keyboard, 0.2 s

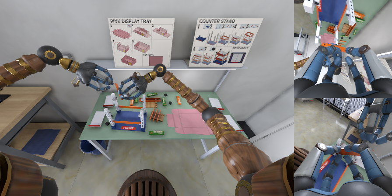R -156 444 457, -84 44 -31, -14 38 92, 26, tips 0 -24 177, 22 -3 177, -2 22 177, -19 1 176. L -243 387 505, 65 72 24, -71 46 54, 29, tips 0 25 179, 24 0 179, 0 -24 179, -24 0 179. Base. Head 0 46. Camera 765, 0 72 69, 100 0 0

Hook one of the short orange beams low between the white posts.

R> x15 L> d8 f4 w2 i1 e2 l1
